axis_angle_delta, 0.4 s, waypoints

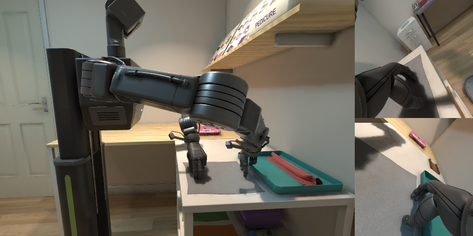R 534 -60 15, 0 0 -100, 31 95 0, 44, tips 13 11 105, 20 68 105, 6 68 105, -8 34 55, -18 33 50. L 334 -59 15, 0 0 -100, -23 97 0, 45, tips 13 -10 105, 20 -67 105, 5 -68 105, -8 -34 56, -18 -33 50. Base. Camera 249 -677 328, 4 99 -15, 100 -4 -2

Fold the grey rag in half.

right position: 0.0 0.0 -0.6; rotation: -0.10 -0.97 -0.20 0.1; gripper: 4.1; thumb: 0.0 0.3 0.0; index: 0.0 -0.3 0.0; middle: 0.0 -0.2 0.0; ring: 0.0 0.0 0.0; little: 0.0 0.0 0.0
left position: -0.1 0.0 -0.6; gripper: 4.1; thumb: 0.0 -0.3 0.0; index: 0.1 0.2 0.0; middle: 0.0 0.2 0.0; ring: 0.0 0.0 0.0; little: 0.0 0.0 0.0
base: 0.0 0.0 0.0
